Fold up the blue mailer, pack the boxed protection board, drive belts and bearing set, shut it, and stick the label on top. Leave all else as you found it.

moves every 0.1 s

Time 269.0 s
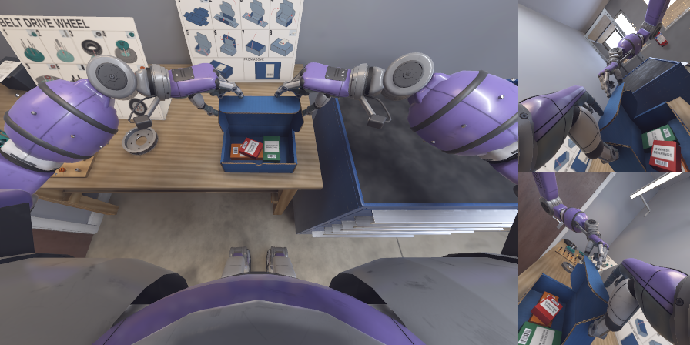C565 R521583336454585526418448525051t514500624i515590625m507543574r490540566e612555265 L480582336546585526418552475047t515496624i515412625m506457574r490460566e391565264 E500566

R497498506495517498500t505497500i500505500 L502499508495483502500t501505500i500492500
R496499506493516497500t504499500i500502500 L502500508493485504500i500499500
R496500507492513495500t504499501i500503500 L503501508492488506500t501503500i500499500
R495501506491508493500t503501501i500499500 L503502507491492508500t501499500i500502500
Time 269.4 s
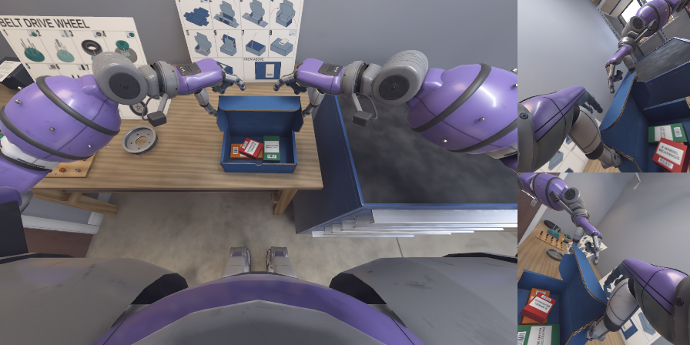C565 R521583339466590527424457548058t516496624i515594625m507543574r490540566e612552268 L480583339535590527423544453058t515504624i515406625m506457574r490460566e392564266 E500566

R495503504490502492500t500506501i500496500e490497519 L503504505489498509500t501497501
R494505501489496492500t500512501i501491501m500500498r500500498 L504506502489504509500t501497501i500502500
R495505495492490496500t500516501i501489501m500500497r500500497 L504506496493510504500t501494501i500504501
R496505489498486503500t501517501i500489501m500500497 L503507489498514497500t501489501i500509501m500500499r500500498
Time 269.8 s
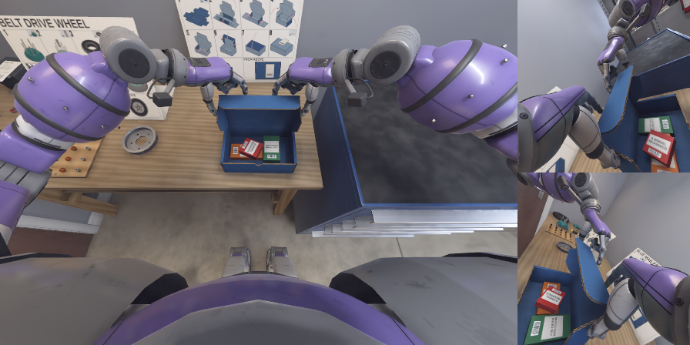C565 R519585339475596512417473549049t514501625i516586626m507543572r490540564e608551275 L481585339525596512417528452056t513503624i515408625m506457574r490460566e396563274 E500566

R497508484503486509500t501511501i500495500m500500497r500500497 L501509484502514491500t502485501i501512501m500500497r500500497
R499513481505489513500t501511501i500495500m500500497r500500497 L499513481505511487500t502484501i501512500m500500497r500500497
R501516481506489514500m500500497 L497517482506510487500t501489501i501507500m500500497r500500497
R501518484507488512500t500511499i501493499m500500497r500500497 L497519485507512488500t500490501i501507500m500500497r500500497
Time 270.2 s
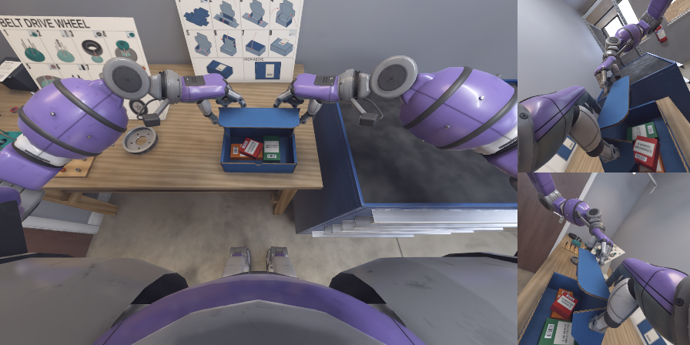C565 R519590332458590512415457530039t516508626i515581626m507543569r490540561e611556268 L481590332542590512415544470041t516493625i515418626m506456570r490460563e393566266 E500566

R501520487506486509500t500508499i501495499m500500497 L497520487506515491500t499494500m500500497r500500497
R501520487505484506500t499505499i500498499m500500497r500501497 L498521488505517494500t499494499i500504499m500500497r500500497
R500520487505482504500t498501499i500501499m500501498r500501499 L499521488505518497500t498497499i500501499m500500497r500499498
R499519488504482501500t498500500i500502500m500501500r499501500 L500520488504517500500t498499500i500499500
